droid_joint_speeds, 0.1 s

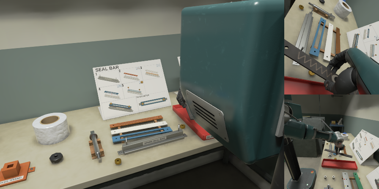R joints 80 55 -101 90 115 -42 -52, 542 -166 116, -1 1 -100, 33 94 1, 23, tips 14 27 124, 23 65 125, 6 65 125, -10 43 56, -22 42 51. Torso joints 765. Camera -214 289 526, 89 -27 -37, -31 -95 -5

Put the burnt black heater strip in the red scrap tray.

[-0.18, -0.16, 0.30, -0.69, 0.44, -0.76, -1.15, 0.92, 0.000, 0.000, 0.000, 0.000, 0.000, 0.000, 0.000, 0.000, 0.000, 0.000, 0.000, 0.000, 0.000, 0.000, 0.000, 0.000]
